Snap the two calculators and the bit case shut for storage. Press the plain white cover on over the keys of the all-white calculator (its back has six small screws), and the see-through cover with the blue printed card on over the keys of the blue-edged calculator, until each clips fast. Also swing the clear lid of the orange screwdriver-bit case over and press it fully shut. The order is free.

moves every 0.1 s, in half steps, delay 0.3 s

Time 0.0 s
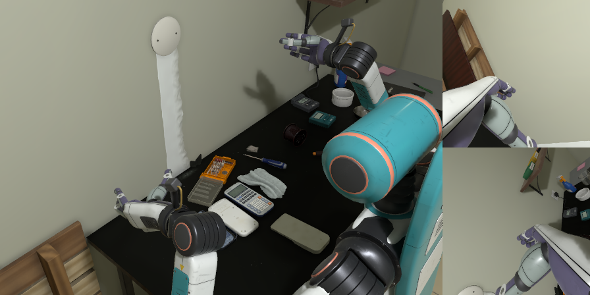C537 R544619535404494527524528593093t515490622i521603619m504605623r487605619l472601598e623683522 L456653421488509599593466514093t515510622i521397619m504395623r487394619l472399598e485714341

hold
Lt507496501i500497499m500499500
Lt534477501i501491496m500490498r500496499
Lt556447489i503477487m500481494r498486493l497496497
Lt553421470i505470479m500465482r497476485l494491493
Lt518412454i505473478m501469481r496470477l491485487
Lt486431460r497478480l491485485
Lt481464479i501497497m500491491r498492493l495494493
Lt488489495i498505505m500496496r499498498l498498498
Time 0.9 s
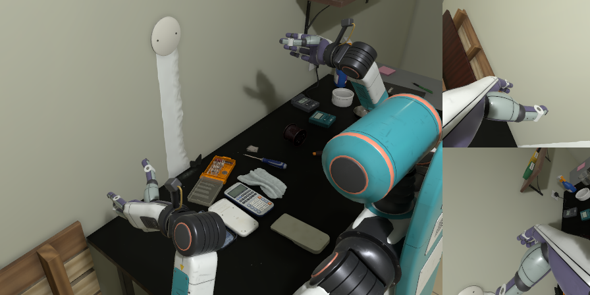C537 R544619535404494527524528593093t515490622i521603619m504605623r487605619l472601598e623683522 L456653421488509599593466514066t578450606i525371604m504369613r485376610l468392594e485714341

Lt495507507i493526521m499513510r500507507l500502502
Lt491521512i491556527m499565521r502541521l501515511
Lt481534510i493575519m501597501r506588507l509556516
Lt469543499i497561507m502591475r508596477l516577496
Lt472536493i500533498m499552466l516566479
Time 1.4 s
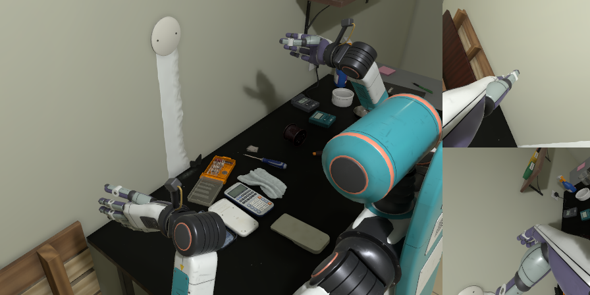C537 R544619535404494527524528593093t515490622i521603619m504605623r487605619l472601598e623683522 L456653421488509599593466514013t557407584i520385614m504372614r483371606l461385588e485714341

Lt481524495i499507498m499521477
Lt492510496m501505492l508509486
Lt497503498i500503499m501502496r500502493l503503493
Lt497502497r500502495l502502494
Ri501500500r500493502l500498501 Li501504499r500501497
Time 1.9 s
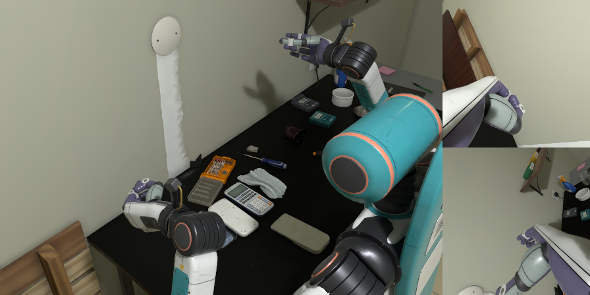C537 R544619535404494527524528593093t515490622i521603619m504605623r487605619l472601598e623683522 L456653421488509599593466514000t525452583i517445621m505462590r491467584l479465578e485714341

Ri502500500m501500500r500464501l501481507 Lr500501498
Rm502500500r501441485l504457503 Lr500500499l500500499
Ri502500500m502500500r503438464l509439482 Li500502499
Rr505460461l509450468
Rr503483471 Li500502500
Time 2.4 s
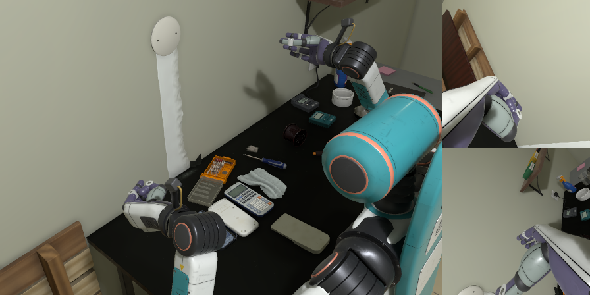C537 R544619535404494527524528593093t515490622i523603619m504605623r487585623l472592603e623683522 L456653421488509599593466514000t522455580i518450619m506464587r491469578l481468571e485714341

Rl503492483 Li500502500
R502498499
R502492496r500499497e483506498 L502492499i500499500
R503478498l501500498e451510491 L502478499e503488517
R503460498501500502500e434504485 L503460498e506478527
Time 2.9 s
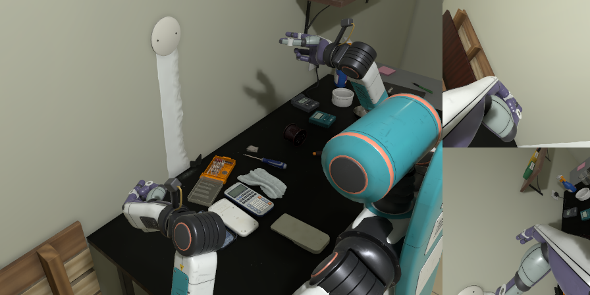C537 R544619535404494526524528593093t515490622i524603619m506605623r491532580l481533573e623683522 L456653421488509599593466514000t522455580i518452619m506464587r491469578l480468571e485714341

R503450498l501500499e428490479 L503448498501500502500e504466528
R502446499e423480477 L502444499e500458528
R498452501e434478477 L498454501e502462524
R496460500e444480474 L497462499e508468518
R498466501e441484469 L502466499e511472519
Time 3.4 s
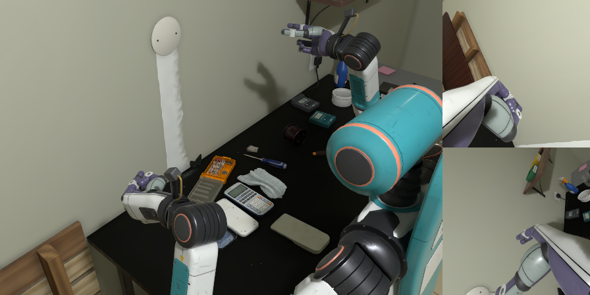C537 R545610534404493526523528593093t515490622i524603619m506605623r491531578l481533571e606681518 L457643421488508599593467514000t522455580i518451619m506464587r491469578l480468571e485706347

R498476501e440492463 L500474500e516480521
R497492502499500498500e445502464 L498490501499500498500e516494521
Re468504479 L500500500
hold
hold
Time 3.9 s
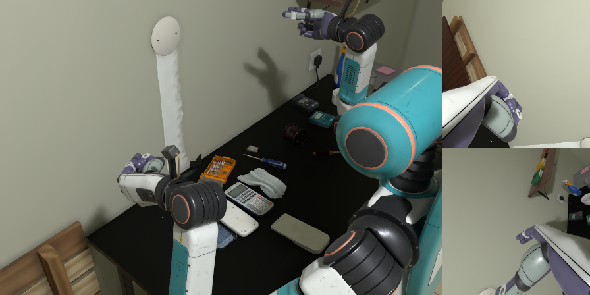C537 R544601535404493526523528593093t515490622i524603619m506605623r491531578l481533571e591678509 L456634421488508599593466514000t522455580i518451619m506464587r491469578l480468571e489700352

hold
R500504500504496495500t500502500i500499501m500498500 L503504505499500503500
R498514504510492490500t500506500i500495502m500494500 L505514513496500505500
R496526509516488484500t500509500i500492502m500491500 L510524522492502507500
R494532510520482479500t500511500i500490503m500489500 L512530525489502509500
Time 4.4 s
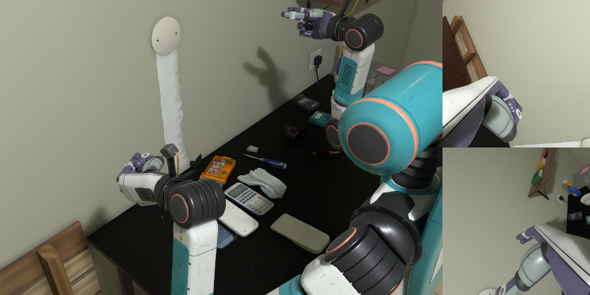C537 R544602535403495525523526594093t515490622i524603619m506605623r491531578l481533571e590679509 L456635422488509599593467514000t522455580i518451619m506464587r491469578l480468571e489701353

R494534510524480477500t500511500i500490502m500489500 L513534527486502508500
R493534513524480477500t500511500m500489500 L513534527489502509500
R493536513521482477500t500511500i500492501m500489500 L514534529489502509500
R493534511521482477500t500509500i500491501m500489500 L514534529489502509500
R492534509524480477500t500507500i500489500m500489500 L513534527489502509500
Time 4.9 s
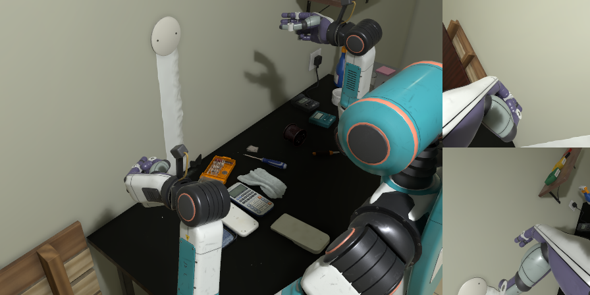C537 R542610537401509512513507599073t515504622i524591622m506591623r491531578l481533571e601687508 L459643428489517598595474516000t522455580i518451619m506464587r491469578l480468571e492704351

R493534508524480477500t500505500i500489500m500489500 L515534526489502509500
R493534511523482476500t500505500i500492500m500495500 L513534527489502509500
R493534511521482477500t500506500m500495500 L513534527489502509500
R492534509521480477500t500507500i500495500m500496500 L513534527487502510500
R492534509523480476500t500507500i500495500 L514534529487504510500
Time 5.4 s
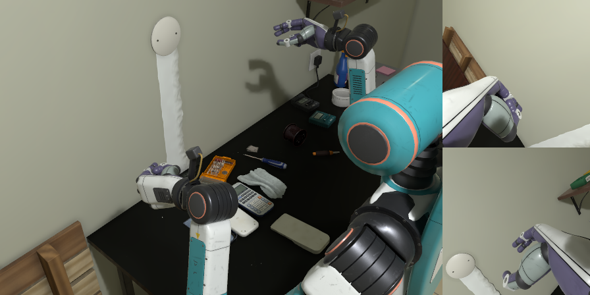C537 R540621540405532498492483598044t515516622i524576623m506574623r491531578l481533571e611690509 L463654436489527596598485516000t522455580i518451619m506464587r491469578l480468571e496708351

R492534509524480477500t500505499i499492499m500494499r500500498l501500499 L514534529489504509500
R492534509522482478500t500500499i500498500m501500500r500500499l501500500 L513534527489502509500e503504501
R492536509521482477500t500501500m500501500 L513534527489502509500
R489534509523480476500 L513534527489502509500
R489534509523480476500i500501500m500501500 L514534529489502509500
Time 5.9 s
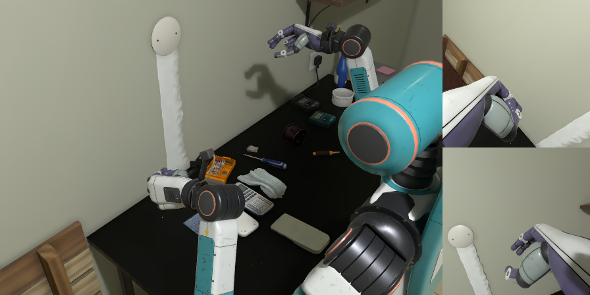C537 R538631542415551491471468590029t515524622i524568623m506568623r491531578l482532570e619689510 L466663443488536593599494515000t522455580i518451619m506464587r491469578l480468571e497710351

R491534508522482478500 L514534529488502507500
R491534508522482478500 L514534529488502507500
R491536508523482476500 L513534527489502509500
R491534508523480476500 L513534527489502509500
R491534508521480477500 L514534529489502509500e503502510
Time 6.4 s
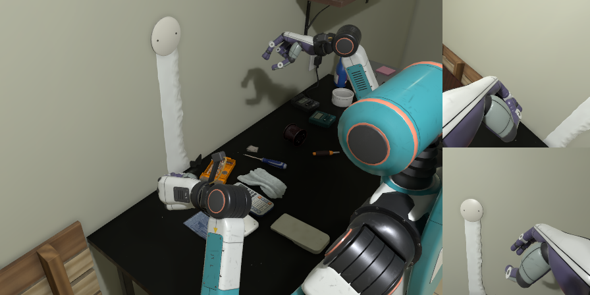C537 R535641544430571490448459575030t515525622i524570623m506570623r491531578l482532570e624686511 L469673451487545588599503513000t522455580i518451619m506464587r491469578l480468571e499712354

R489536509522482478500 L514534529489502509500
R488536507524482477500 L511534528489502509500
R490538506525480479500 L514534529489504509500
R491542508524478482500 L514534529489504509500
R489546509523478484500 L514534529489502509500
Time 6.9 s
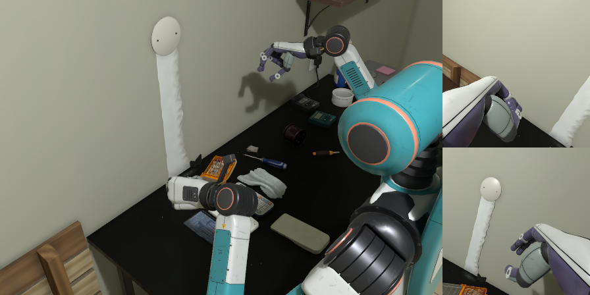C537 R533653547451587497425460552030t515525622i524570623m506570623r491531578l482532570e625682513 L473684459484554583599514510000t522455580i518451619m506464587r491469578l480468571e501713358

R491546508524478486500 L515532526489502509500
R489550509524476489500 L513532527487502510500
R487554510524474489500 L512534530487502510500e504502519
R485554511525474491500 L512536530489502509500e503502517
R485556511525472495500 L513534527489502509500e505504518
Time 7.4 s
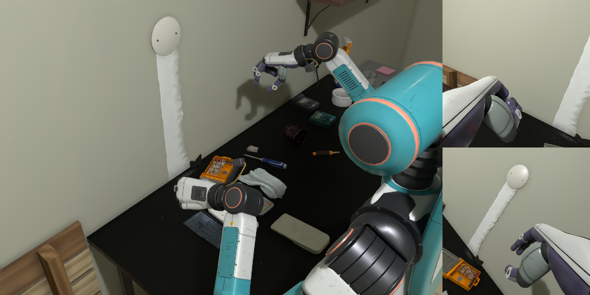C537 R531665550464593508412463529030t515525622i524570623m506570623r491531578l482532570e625683513 L477693466482561577597522506000t522455580i518451619m506464587r491469578l480468571e504715362

R488558511525472495500 L513534527489502509500e507506521
R491558512525472495500 L514534529489502509500e507504521
R492558509527472494500 L516534528489502509500
R490558510527472494500 L516534528489502509500
R490558510524472493500 L514536529489502509500
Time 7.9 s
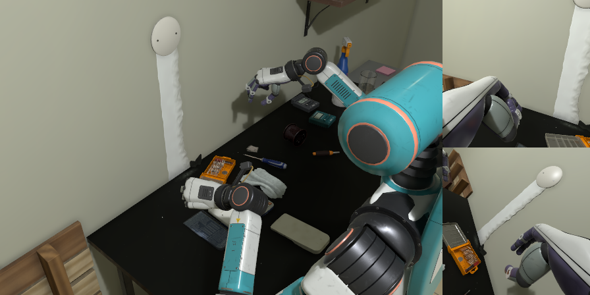C537 R527680553466592521406466497030t515525622i524570623m506570623r491531578l482532570e625686511 L479703474477567570595531501000t522455580i518451619m506464587r491469578l480468571e505716368

R488558511524474493500 L514536529489504509500
R488558511525474495500 L514534529489504509500
R490558510525472495500 L514534529489502509500
R490560510525472495500 L513534527489502509500e505498525
R489558513527472494500 L510534526491502508500
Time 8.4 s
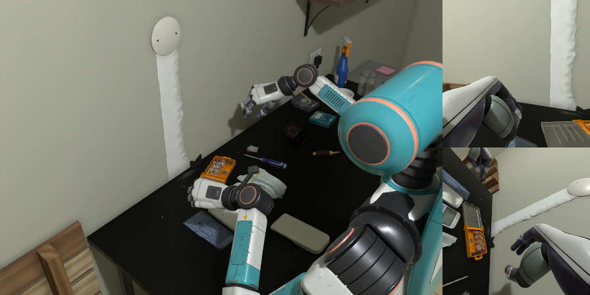C537 R524696557464587533409476465030t515525622i524570623m506570623r491531578l482532570e623690509 L483713482473573563592538495000t522455580i518451619m506464587r491469578l480468571e508717374

R488558511526472492500 L502536524491502505500
R488558511524472493500 L497538523495502503500
R484566516520478495500 L488538519
R478568522514484497500 L484538516
R476560523508492498500 L486530512
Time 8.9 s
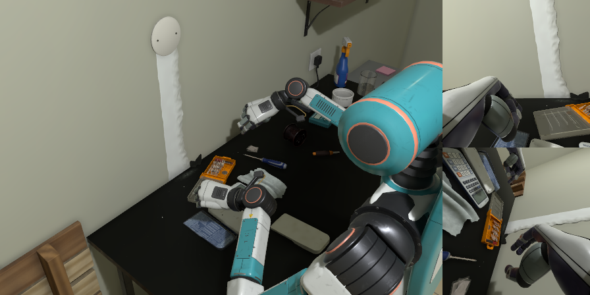C537 R520713561459581542421492439030t515525622i524570623m506570623r491531578l482532570e617692508 L485723489469576557589544490000t522455580i518451619m506464587r491469578l480468571e510718380

R480544518 L491520508
R489524509 L495510503e495496503
R495508503
hold
hold
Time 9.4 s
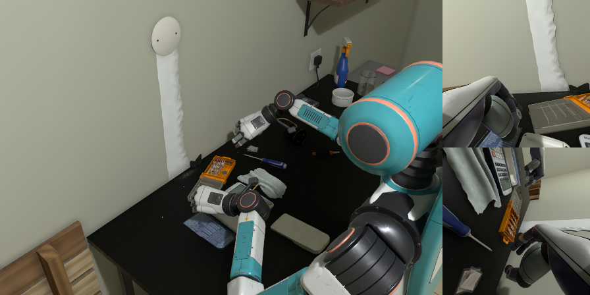C537 R515728566456578545428499431030t515525622i524570623m506570623r491531578l482532570e607692507 L482731493469576557589544490000t522455580i518451619m506464587r491469578l480468571e511718381

hold
L500500500
R502500499502500499500 L500502500
R501510493505500497500 L503510501
R501518486511500496500 L506520503
R499522482513500495500 L506526503
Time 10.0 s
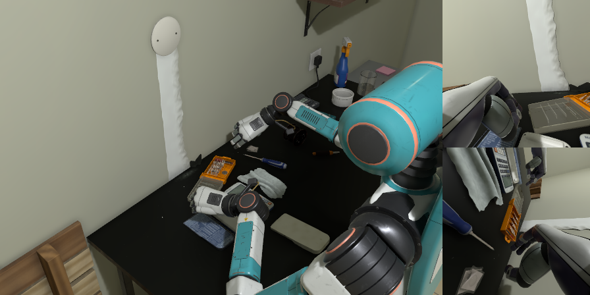C537 R514729566456577546428500431030t515525622i524570623m506570623r491531578l482532570e607692507 L481732493469576557589544490000t522455580i518451619m506464587r491469578l480468571e510717381

R499522482513500495500 L506526503
R498522480513500495500 L506526503
R498520480513498495500 L506524503
R497512483 L506514506
R497504486502500499500 L505504509
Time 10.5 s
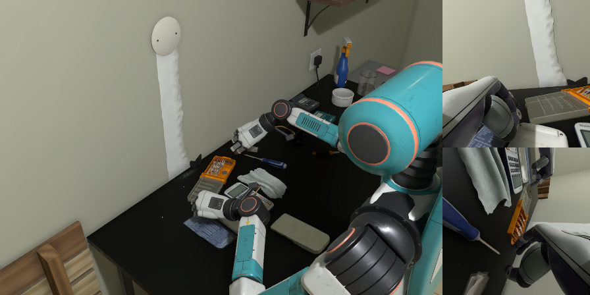C537 R514734563459574553428510431030t515525622i524570623m506570623r491531578l482532570e611697504 L483737494469576557589544490000t522455580i518451619m506464587r491469578l480468571e513719382

R495500487 L503502510
R496500489 L503500510
Ri500501500 L504492507
R497500495i500503500 L503482505
Ri501505501 L503468505e490492506
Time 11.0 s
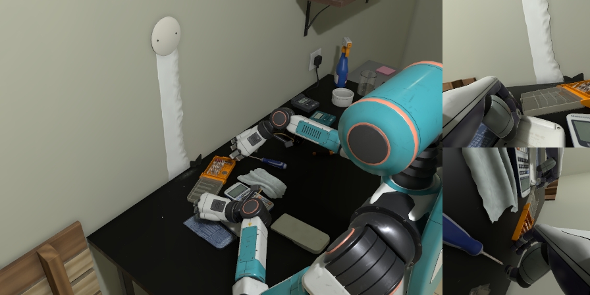C537 R514736559461572557428515432030t515525622i524568623m506570623r491531578l482532570e612698503 L484740496469576557589544490000t522454580i518450619m506464587r491469578l480468571e515719383

Ri501506501 L504456507e487490510
Ri501507501 L504446511e489488518
Ri501508501 L508438518e494488526
Ri501509501 L512438525e496486534
L515440531e500484541
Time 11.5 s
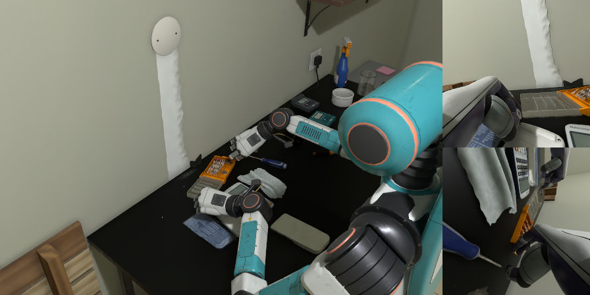C537 R513736558461572557428515432028t515525622i523566623m506570623r491531578l482532570e612698503 L484733497469576557589544490000t522455580i518449620m506464587r491469578l480468571e513717386

Ri502509500 L517446539i500503499e503480546
R499502498i502510500 L518450545
L520458548
R500504500i502510501 L521464550
R501504502 L523470553
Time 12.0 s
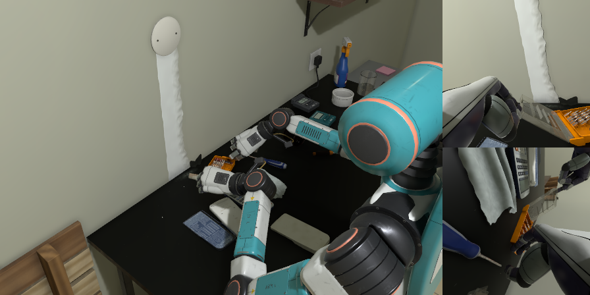C537 R513735559461572557428515432029t515525622i523567623m506570623r491531578l482532570e612698503 L487717504469576557589544490000t522455580i517449620m506464587r491469578l480468571e513713396

R503504505i502510501 L524476558i500503499e506464559
R503504510 L526486561e494450559
R505502513i501506500 L526494561e491444558
R505490518i501503500 L526502561e498444557
R507476521 L525510560e505444554
